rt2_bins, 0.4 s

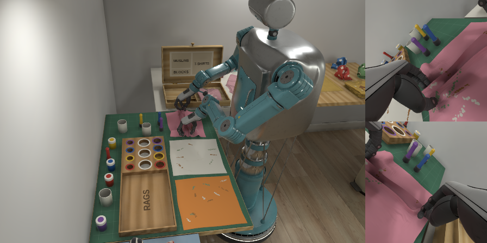R 349 -307 794, 0 0 -100, 100 -1 0, 0, tips 11 53 117, 20 38 120, 4 65 123. L 360 -108 775, 0 0 -100, -100 1 0, 32, tips 15 -25 124, 21 -70 125, 5 -74 125. Base. Camera 611 1032 1696, -15 -79 -59, -99 16 4

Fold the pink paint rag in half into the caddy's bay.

0 128 128 128 128 128 128 255 128 128 128 128 128 128 128 128 128 127 128 128 128 127 128 68 128 149 130 128 109 130 127 109 129 128 128 128
